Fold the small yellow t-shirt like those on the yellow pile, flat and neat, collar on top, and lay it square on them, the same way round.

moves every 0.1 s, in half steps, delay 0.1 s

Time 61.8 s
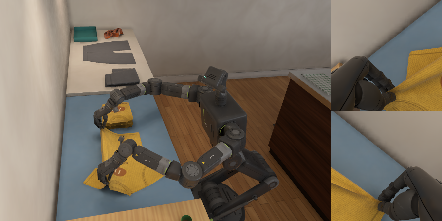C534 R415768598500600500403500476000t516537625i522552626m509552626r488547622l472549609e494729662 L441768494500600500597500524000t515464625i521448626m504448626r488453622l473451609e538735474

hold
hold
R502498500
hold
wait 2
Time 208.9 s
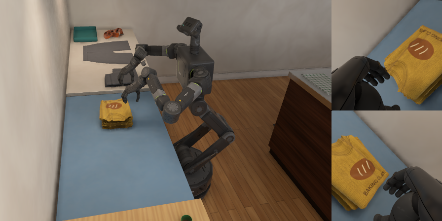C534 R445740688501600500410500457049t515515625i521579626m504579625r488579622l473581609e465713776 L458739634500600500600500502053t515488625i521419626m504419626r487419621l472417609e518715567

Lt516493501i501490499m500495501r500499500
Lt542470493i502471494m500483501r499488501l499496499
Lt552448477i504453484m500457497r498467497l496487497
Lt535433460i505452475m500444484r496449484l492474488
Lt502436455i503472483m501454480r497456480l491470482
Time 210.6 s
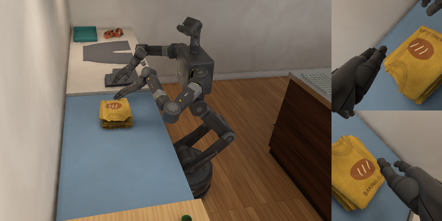C534 R445740688501600500410500457028t560602574i527642600m504648607r482643600l461620588e465713776 L458739634500600500600500502029t555396574i527357597m504347602r482355598l460377585e518715567

R502498500500500502500t496502500i500501499r500502497
R500500498500500504500t496501501i500499500l500501499 L498500502500500504500
R497504494497500506500l500501498 L492504503501500506500
R491510489495498510500i500502497 L485510505501502510500
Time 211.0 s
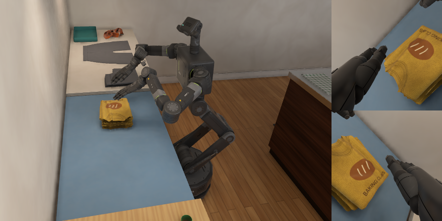C534 R445740688499600500410499457028t556604574i526641600m504653602r483644598l460623585e465713775 L457740634499600500600501502029t555396574i527357597m504347602r482355598l460377585e518715567

R486514484495498512500 L481512504501502514500
R482518482492498515500l500501499 L476516504498502516500
R480520480490498517500 L471520505500502518500
R478524478490498519500l500502498 L469526507500502522500
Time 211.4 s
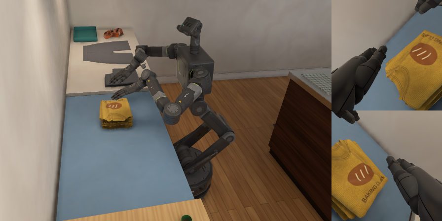C534 R440744684489599494411487456029t555604574i527643597m504653602r483645598l460623586e466717775 L452743635488599500599512501029t555396574i527357597m504347602r482355598l460377585e519719567

R478528478490498519500l499502498 L467528507500502522500e510522501
R478530476490498519500 L467532507500502522500
R478532480490498519500 L469532505500502520500
R478534480492498517500l500499500e506522499 L473534505500502520500
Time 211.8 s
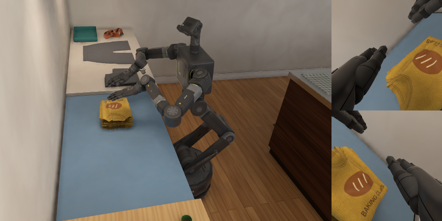C534 R436749680478597489414475456029t555604574i527643597m504653602r483645598l460624584e467723775 L445749636475597500597525499029t555396574i527357597m504347602r482355598l460377585e521724568

R482534482492498515500l500499501e508522499 L474532503500502518500
R484532482492498515500 L476534504500502516500
R485534486493498513500 L479534504501502514500
R487536489493498511500 L481536504501502512500
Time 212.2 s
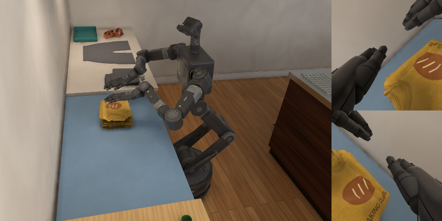C534 R431756676468593483418464457029t555604574i527643597m504653602r483645598l460623585e469728774 L439756636464593501593536498029t555396574i527357596m504347602r482355598l460377585e523730569

R487536489495498510500 L483536504501502512500
R491536491495498508500 L486538503499500510500
R491536493497500506500 L490538503499500508500
R494538495498500504500 L492536501
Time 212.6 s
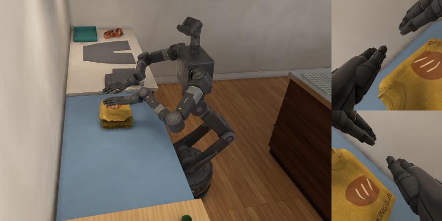C534 R428763674463591480420458457029t555604574i527643597m504653602r483645598l460623585e472733774 L435763637458591501591542497029t555396574i527357597m504347602r482355598l460377585e525735571

R496538498 L496538500e506514505
R498538500 L498538500e504512504
R498540500 L500540500
R500542498e506516497 L500542500
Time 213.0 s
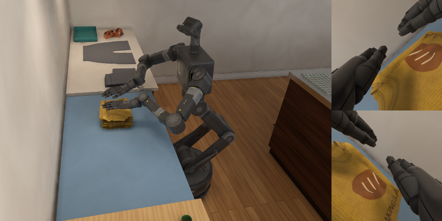C534 R427771673462590479421457457029t555604574i527643597m504653602r483645598l460623585e474737773 L434771637457590501590543497029t555396574i527357597m504347602r482355598l460377585e526738573

R500544500e508516497 L500542500
R500540500e508516497 L500540500
R502534500e510516497 L500534500500500502500
R502530500e508514497 L502530500
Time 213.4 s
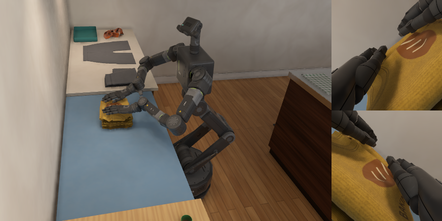C534 R427780673462590479421457457029t555604574i527643597m504653602r483645598l460623585e475740772 L434780637457590501590543497029t555396574i527357596m504347602r482355598l460377585e527742574

R502524502e506510497 L502524500
R502520502 L502518500
R502512500 L502514500
L502506500
